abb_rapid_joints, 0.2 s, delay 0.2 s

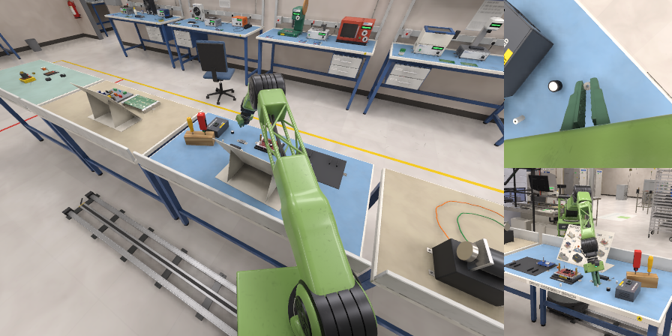R joints -7 69 62 22 25 141, 1188 178 35, 40 21 -89, 46 -89 0, 10. Torso joints 816. Base. Camera 19 189 852, 67 -5 -74, -8 -100 0
MoveAbsJ [-7.0,68.9,62.0,22.3,25.1,141.4], vmax, fine, tool0;
g_MoveTo 10.4;
Set_torso [815.7];
Set_base [0.0,0.0,0.0];

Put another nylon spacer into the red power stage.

MoveAbsJ [-5.8,62.6,69.7,24.3,24.4,138.3], vmax, fine, tool0;
g_MoveTo 0.0;
Set_base [0.0,-0.1,0.0];
